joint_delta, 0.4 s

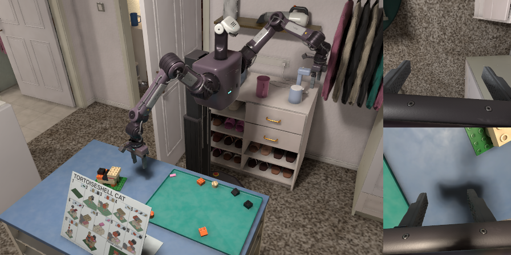R joints 1 137 -116 110 18 29 -7, -74 -593 951, 0 0 -100, -100 5 0, 60. L joints -30 147 32 89 -78 47 126, 492 322 1168, 0 0 -100, 0 100 0, 110. Torso joints 738. Base. Camera 882 -1459 2036, -48 67 -57, 82 57 -3

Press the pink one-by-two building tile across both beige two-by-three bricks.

R480550604630426417695500 B500500500
